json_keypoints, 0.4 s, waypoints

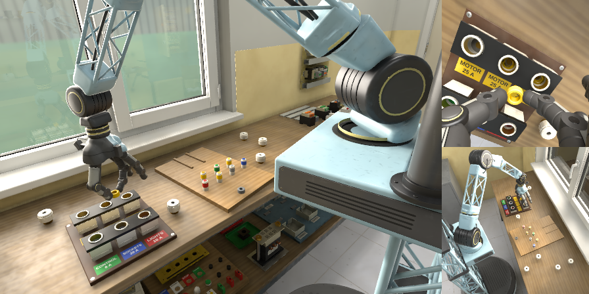R 648 345 113, -1 0 -100, 26 -96 0, 20, tips 0 -24 176, 30 101 174, 0 20 178, -30 100 174. Camera -50 644 544, 60 -69 -41, -77 -64 -5
{"arm": {"points": [648.9, 344.9, 232.7, 642.7, 364.0, 112.7, 653.3, 325.3, 112.7], "thumb": [0.0, -23.5, 175.6], "index": [30.3, 100.7, 173.8], "middle": [0.0, 19.9, 178.0], "ring": [-30.3, 100.3, 173.8]}}

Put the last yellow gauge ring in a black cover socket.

{"arm": {"points": [685.7, 424.8, 231.9, 682.1, 437.7, 112.0, 688.9, 413.0, 111.9], "thumb": [0.0, -18.8, 174.3], "index": [30.3, 100.3, 174.0], "middle": [0.0, 12.8, 175.9], "ring": [-30.3, 100.2, 173.9]}}
